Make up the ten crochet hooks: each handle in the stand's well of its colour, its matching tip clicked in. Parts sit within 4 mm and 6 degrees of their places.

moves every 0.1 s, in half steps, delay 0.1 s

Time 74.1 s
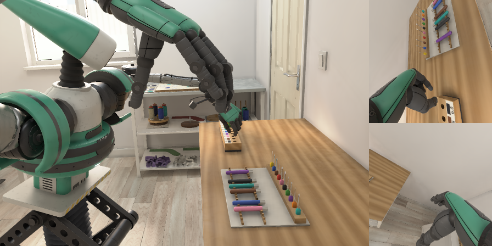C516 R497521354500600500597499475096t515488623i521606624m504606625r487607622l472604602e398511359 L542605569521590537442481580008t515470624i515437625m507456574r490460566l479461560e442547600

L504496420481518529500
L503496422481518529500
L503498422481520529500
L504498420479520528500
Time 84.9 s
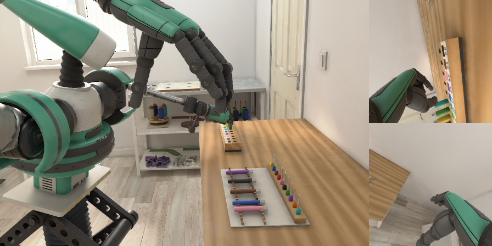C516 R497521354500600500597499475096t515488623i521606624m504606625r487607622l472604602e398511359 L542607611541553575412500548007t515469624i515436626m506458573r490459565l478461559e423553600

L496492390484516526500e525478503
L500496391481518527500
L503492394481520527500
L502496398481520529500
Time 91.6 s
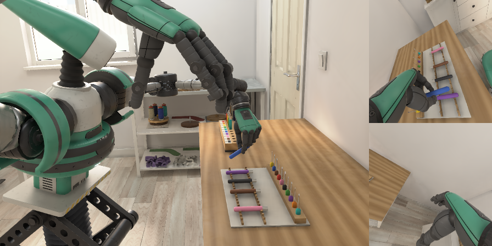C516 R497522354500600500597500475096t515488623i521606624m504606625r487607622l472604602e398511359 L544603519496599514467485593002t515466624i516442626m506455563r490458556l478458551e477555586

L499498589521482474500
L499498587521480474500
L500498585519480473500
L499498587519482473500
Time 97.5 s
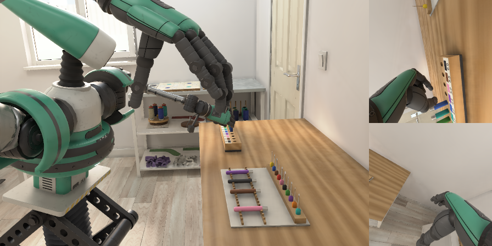C516 R497521354500600500597499475096t515488623i521606624m504606625r487607622l472604602e398511359 L542607602540557572414497550008t515470625i515437625m507457574r490459566l478461559e425549600

L500492436481518529500
L502494439481518529500
L502494443481520529500
L504496444479520526500
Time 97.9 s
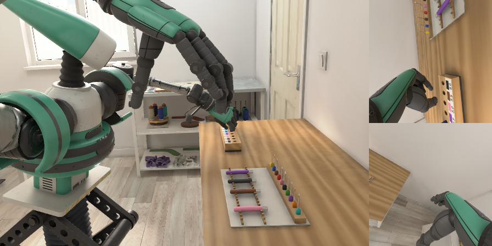C516 R497522354500600500597500475096t515488623i521606624m504606625r487607622l472604602e398511359 L541606585534575556425486564008t515470625i515437625m507457574r490459566l478461559e430545600

L503496446479518526500
L502496448481518529500
L502494448481520529500
L504496448481520527500
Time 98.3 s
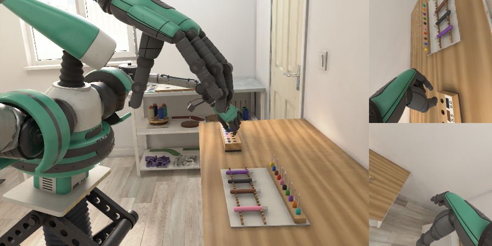C516 R497522354500600500597499475096t515488623i521606624m504606625r487607622l472604602e398511359 L542605573525588541438482576008t515470625i515437625m507457574r490459566l478461559e439546600

L504496448481520527500
L504496450481520529500
L504498450481520529500
L504498448483518528500
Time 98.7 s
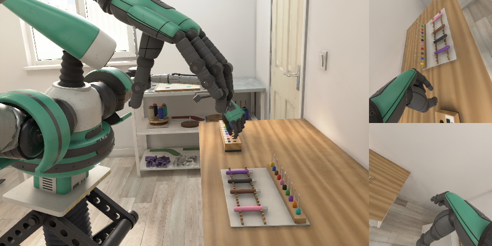C516 R497522354500600500597499475096t515488623i521606624m504606625r487607622l472604602e398511359 L542605563513595527452482586008t515470625i515437625m507457574r490459566l478461559e450549598

L505498446483518528500
L505498446481518527500
L505498446481520527500
L506500445483520528500
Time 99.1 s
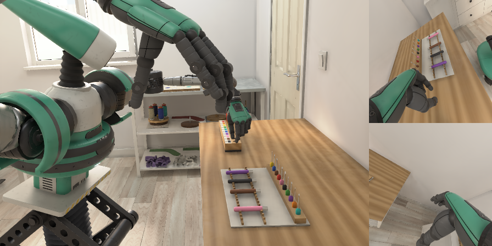C516 R497522354500600500597499475096t515488623i521606624m504606625r487607622l472604602e398511359 L542604550493599511470487595008t515470625i515437625m507457574r490459566l478461559e463553594

L505502442483518528500
L503506439481518527500e563516457
L505508436481520529500e561516450
L506514432483520528500e564520443
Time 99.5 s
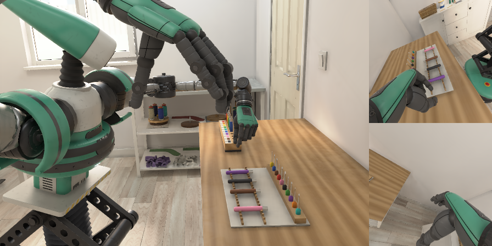C516 R497522354500600500597499475096t515488623i521606624m504606625r487607622l472604602e398511359 L543605539476597502484494599008t515470625i515437625m507457574r490459566l478461559e476557586

L504526427483518528500e562526438
L504536433485516524500
L503546452490512515500
L500546472495506509500
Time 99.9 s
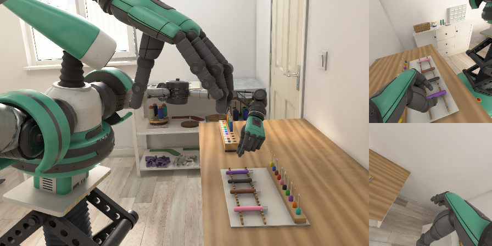C516 R497522354500600500597500475096t515488623i521606624m504606625r487607622l472604602e398511359 L543609522455589494500507600008t515470625i515437625m507457574r490459566l478461559e489562573

L500534489
L499522497
L500514500
L500508500
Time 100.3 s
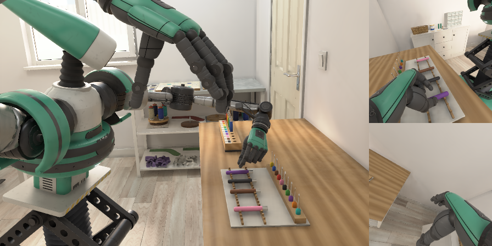C516 R497522354500600500597499475096t515488623i521606624m504606625r487607622l472604602e398511359 L543617518451587493502509600008t515470625i515437625m507457574r490459566l478461559e492566568

hold
hold
hold
L500510500
L500520500498500499500
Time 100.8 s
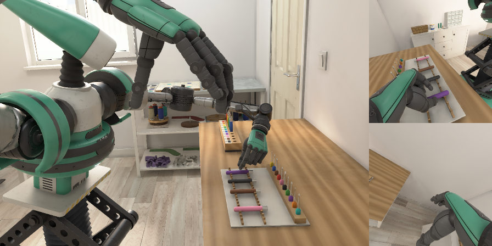C516 R497522354500600500597500475096t515488623i521606624m504606625r487607622l472604602e398511359 L543618518451587493502509600008t515470625i515437625m507457574r490459566l478461559e492567568

L498524499
L499522502
L499516502
L500510500
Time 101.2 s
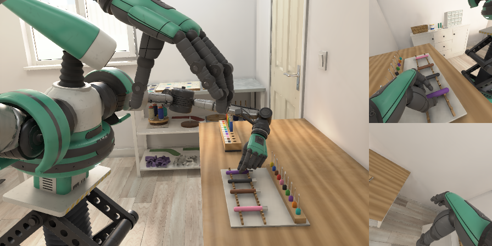C516 R497522354500600500597500475096t515488623i521606624m504606625r487607622l472604602e398511359 L543623518451587492502510599008t515470625i515437625m507457574r490459566l478461559e492569567

hold
hold
hold
Lt500494499i500504500
hold
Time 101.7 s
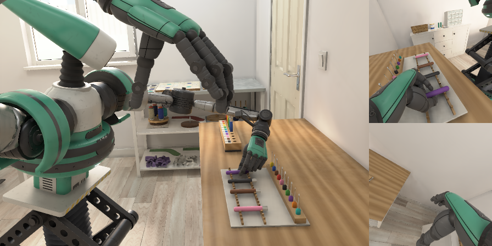C516 R497522354500600500597500475096t515488623i521606624m504606625r487607622l472604602e398511359 L543624518452587492502510599008t515470625i515437625m507457574r490459566l478461559e492569567

Lt500494500i500504500
Lt500501500i500501500
Lt500496499i501505499m500500499r500500499
Lt501492497i502509497m500500497r500500497l501500497
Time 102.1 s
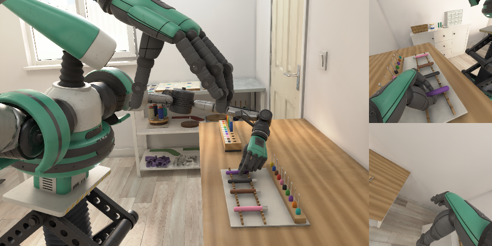C516 R497522354500600500597500475096t515488623i521606624m504606625r487607622l472604602e398511359 L543624518452587492502510599003t515466625i515439626m507457574r490459566l478461559e492569567

L500496500t501491497
L500488500t501490497i501509497m500500497r500500497
L499476502m500500497r500500497l501499498
L499460502501500498500m500500497l501499498
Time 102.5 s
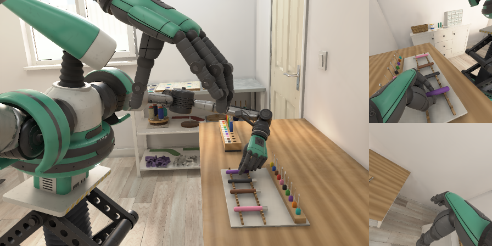C516 R497522354500600500597500475096t515488623i521606624m504606625r487607622l472604602e398511359 L543623518452587492502510599001t515465624i516441625m507457571r490460563l479461557e492569567

L500446513505496493500m500500497r500500497l500499498
L500436530509490486500
L499440549514484480500m500500497r500499497l500500498e456456560
L498450561516482474500
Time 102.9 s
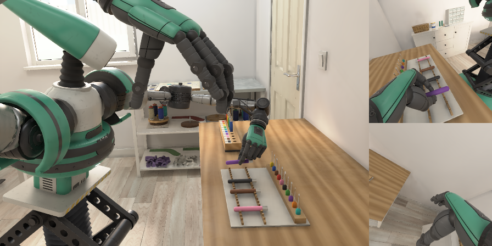C516 R497522353500600500597500475096t515488623i521606624m504606625r487607622l472604602e398511359 L543615520455589494500507600001t515465624i516441625m507456568r490460561l479460554e489564573

L497464565519482473500m500500497r500499497l500499498
L498476563519480473500
L500482562519480473500
L499484559519482473500m500499498r500499499l500499499
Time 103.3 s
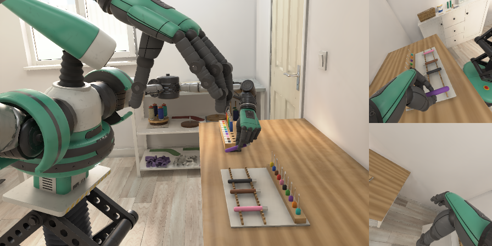C516 R497522354500600500597500475096t515488623i521606624m504606625r487607622l472604602e398511359 L543605535475597502485495599001t515465624i516441625m507456565r490459557l478459552e477557585

L498488557519482473500
L499492555517482472500
L499494555517480472500
L499494553519480473500
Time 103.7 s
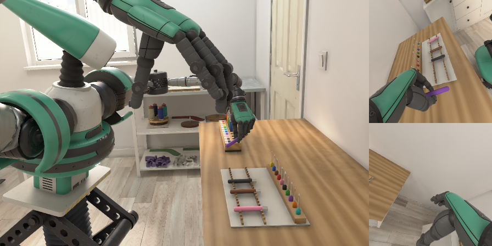C516 R497522354500600500597500475096t515488623i521606624m504606625r487607622l472604602e398511359 L544603547494599513470486594002t515465624i516441625m507455563r490458556l478458551e465553593

L498496551519482473500
L498498551519482473500
L498498552519482473500
L500498551519480473500
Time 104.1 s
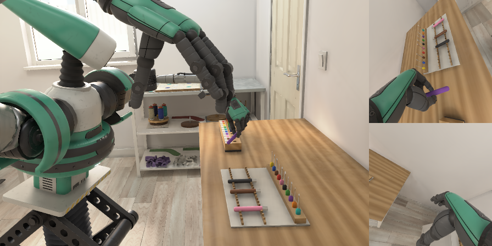C516 R497522354500600500597500475096t515488623i521606624m504606625r487607622l472604602e398511359 L545602559511596526454482587002t515465624i516441625m507455563r490458556l478458551e453550598

L500500551519480473500
L500500551519482473500e455492507
L499500553519482473500e453494506
L501498554519480473500
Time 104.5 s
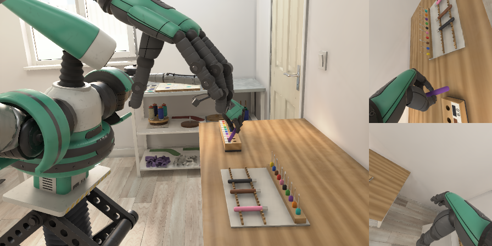C516 R497522354500600500597500475096t515488623i521606624m504606625r487607622l472604602e398511359 L545602571525588542438481576002t515465624i516441625m507455563r490458556l478458551e443547600

L501500556519480473500
L501500556519482473500
L502500558519482473500
L502500563519482473500
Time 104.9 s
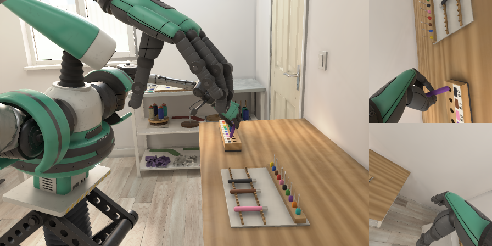C516 R497522354500600500597500475096t515488623i521606624m504606625r487607622l472604602e398511359 L546601583534575557425486564002t515465624i516441625m507455563r490458556l478458551e435546600

L502500569519482471500
L502500573519480471500e476518502
L502502573518482475500
L503506567515486478500
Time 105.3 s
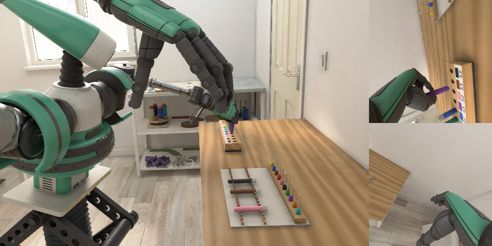C516 R497522354500600500597500475096t515488623i521606624m504606625r487607622l472604602e398511359 L546601596538561569416493553002t515465624i516441625m507455563r490458556l478458551e430547600

L503514550512490485500
L501516530
L501514513
L500510504
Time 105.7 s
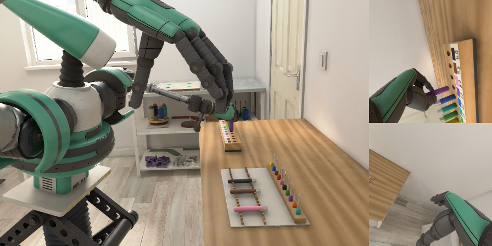C516 R497522354500600500597499475096t515488623i521606624m504606625r487607622l472604602e398511359 L547603609539549578410500545002t515465624i516441625m507455563r490458556l478458551e429550600

L500506500
hold
hold
hold
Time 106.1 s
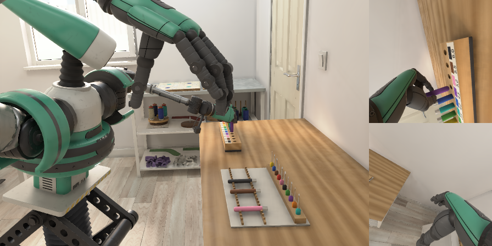C516 R497522354500600500597500475096t515488623i521606624m504606625r487607622l472604602e398511359 L547605610539549578410500545002t515465624i516441625m507455563r490458556l478458551e430550600

L498502499499500497500
L496506499497500497500
L498512499
L498518499
L500522500
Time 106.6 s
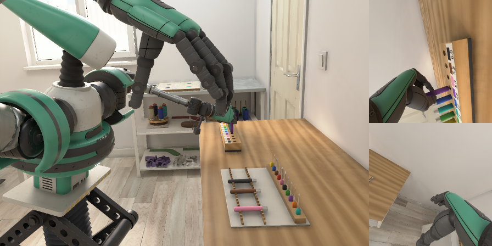C516 R497522354500600500597500475096t515488623i521606624m504606625r487607622l472604602e398511359 L546606610539549578410502544002t515465624i516441625m507455563r490458556l478458551e429550600

L500528500
L500528500
L500526500
L500516500
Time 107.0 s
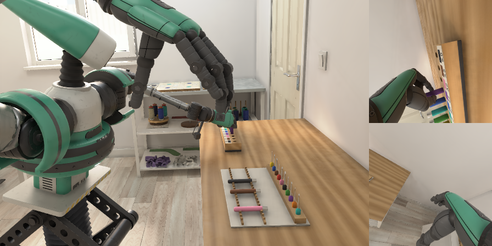C516 R497522354500600500597500475096t515488623i521606624m504606625r487607622l472604602e398511359 L546612610539549578410502544002t515465624i516441625m507455563r490458556l478458551e431552600

Lt502490498i501508498r499499499
L498500499
hold
hold
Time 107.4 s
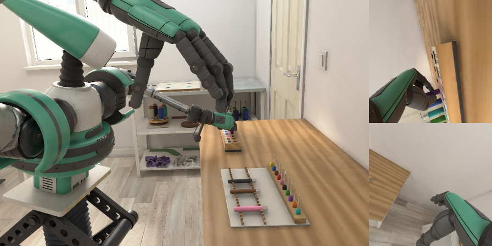C516 R497522354500600500597500475096t515488623i521606624m504606625r487607622l472604602e398511359 L546614609540549578410502545002t515465624i516440625m507455563r490457556l478458551e432552600

hold
Lt501496499i501505499
Lt500501500i500501500
Li500499500
Lt500501500i500498500
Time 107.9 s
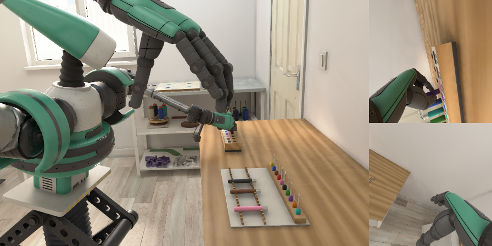C516 R497522354500600500597500475096t515488623i521606624m504606625r487607622l472604602e398511359 L546614609540549578410502545002t516465625i516440626m507455563r489457556l478458551e432552600

Lt500502500i500498500
Lt500503500i499497500
Lt500503500m500500501r500500501
Li500499500m500502504r500501502l500500503
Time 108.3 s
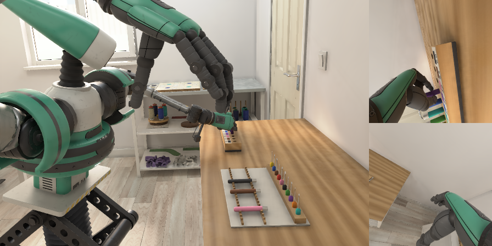C516 R497522354500600500597500475096t515488623i521606624m504606625r487607622l472604602e398511359 L546614609540549578410502545006t515468625i515437626m507455563r489457556l478458551e432552600

Lm500501507r500502506l500501504
Lm500501505r500501504l501503506
Lr500501506l501502503
Li500501499m499500502r500501505
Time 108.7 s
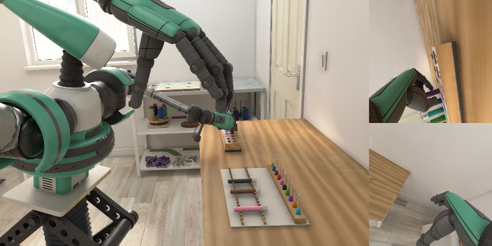C516 R497522354500600500597500475096t515488623i521606624m504606625r487607622l472604602e398511359 L546614609540549578410502545008t515469625i515436626m507457568r490459560l478458554e432552600

L498496495r500502503l500500502
L492490486m500500502r500500502
L485482471m500500502r500500501
L480472452m500500502l501500501e481498499
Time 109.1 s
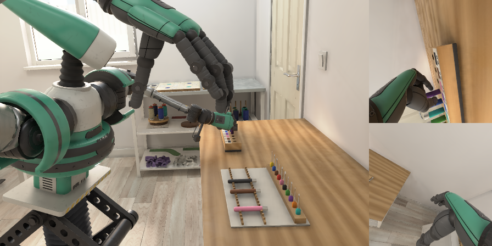C516 R497522354500600500597500475096t515488623i521606624m504606625r487607622l472604602e398511359 L546613608539549577410502545007t515469625i516437625m506457570r490460565l478460558e431552600

L476470431496504505500m500500502e484496498
L480472411491510514500m500500502e492492499
L486478399489514519500l500501501
L493484393485516522500m500499502
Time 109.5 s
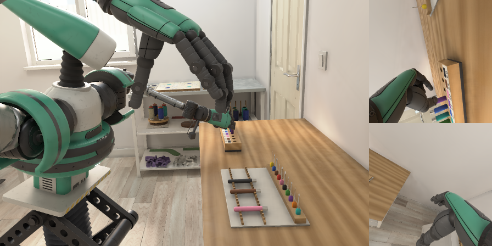C516 R497522354500600500597500475096t515488623i521606624m504606625r487607622l472604602e398511359 L541608594540553575412499547007t515469625i516437625m506457573r490460566l479460559e428551600

L497492394484518526500
L502492398481518527500
L502494403481520529500
L503494407481520529500
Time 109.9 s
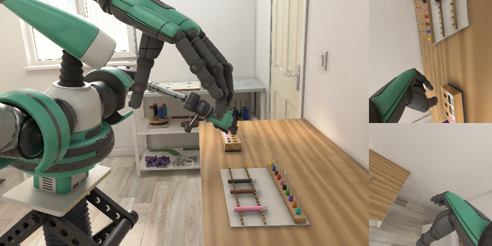C516 R497522354500600500597500475096t515488623i521606624m504606625r487607622l472604602e398511359 L540606572538568563420490559008t515469625i516437625m507456574r490460566l478461559e435549600

L501494411481518527500
L502494413481518527500
L502496415481520527500
L503496418481520529500
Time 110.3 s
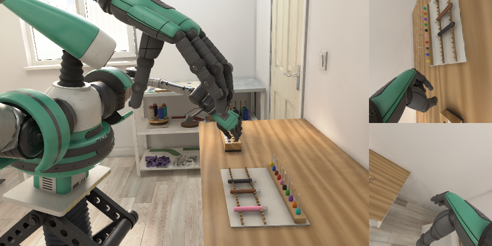C516 R497522354500600500597500475096t515488623i521606624m504606625r487607622l472604602e398511359 L541605554531581550430484570008t515469625i516437625m507456575r490460566l478461559e446550599

L502496420481518529500
L504496420481518527500
L504496420481518527500
L504496420481520527500
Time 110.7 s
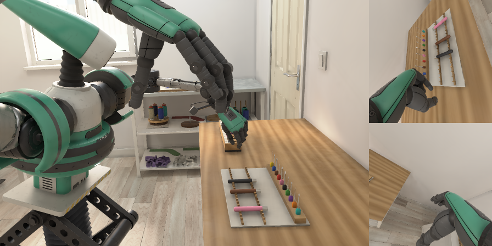C516 R497522354500600500597499475096t515488623i521606624m504606625r487607622l472604602e397511359 L541605536519592534444481581008t515469625i516437625m507456575r490460566l478461559e460552595

L504496420481520527500e563502468
L504498420481518527500e566502461
L505496419481518527500
L504498416481520527500
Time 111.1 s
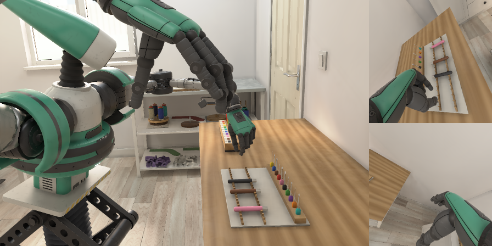C516 R497522354500600500597500475096t515488623i521606624m504606625r487607622l472604602e398511359 L541604516502598518462484591008t515469625i516437625m507456575r490460566l478461559e474553588

L504496414481520527500
L502498413481518527500
L504500410481518527500
L505500406481518527500
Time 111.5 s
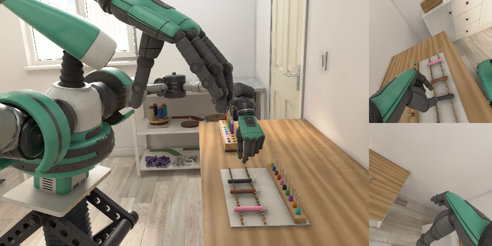C516 R497521354500600500597499475096t515488623i521606624m504606625r487607622l472604602e398511359 L541604500486599507477490597008t515469625i516437625m507456575r490460566l478461559e487556577

L503504401482518525500e556518414
L503506394482518525500e551520404
L503514394483518523500e543526396
L503528401485516522500e534532393
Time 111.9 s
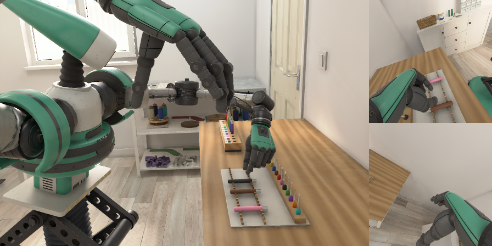C516 R497521354500600500597499475096t515488623i521606624m504606625r487607622l472604602e398511359 L542604476464593497493501600008t515469625i516437625m507456575r490460566l478461559e499560558

L502536420488510515500e521528410
L501546445492506510500
L502542471
L499536491499500502500
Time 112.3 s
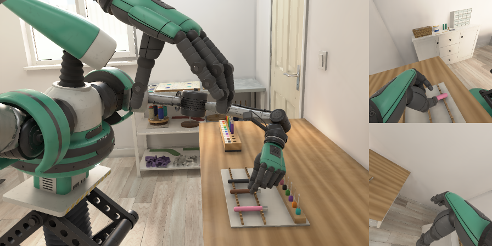C516 R497522353500600500597499475096t515488623i521606624m504606625r487607622l472604602e397511359 L542611458452588492502509600008t515469625i516437625m507456575r490460566l478461559e504567538

L500522500500500500500
L500514500
L500506500
hold
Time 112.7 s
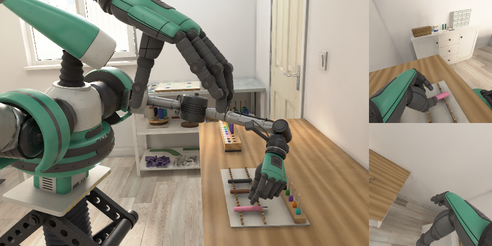C516 R497522354500600500597500475096t515488623i521606624m504606625r487607622l472604602e397511359 L542617457451587492502510599008t515469625i516437625m507456575r490460566l478461559e504569535

hold
L499514502
L499528502501498498500
L499532502
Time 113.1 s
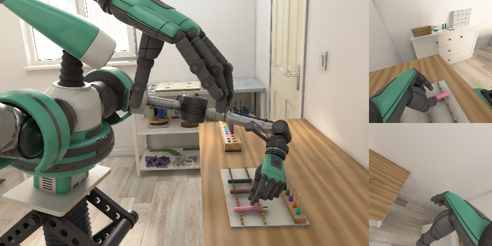C516 R497522354500600500597499475096t515488623i521606624m504606625r487607622l472604602e397511359 L542618457452587492502510599008t515469625i516437625m507456575r490460566l478461559e504570535

L500524500
L500516500
L500508500
hold
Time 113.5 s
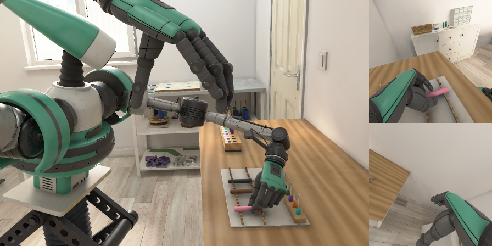C516 R497522354500600500597500475096t515488623i521606624m504606625r487607622l472604602e398511359 L542624457452588492501510600008t515469625i516437625m507456575r490460566l478461559e503572535

L498500499
hold
hold
Lt500496499i500501500
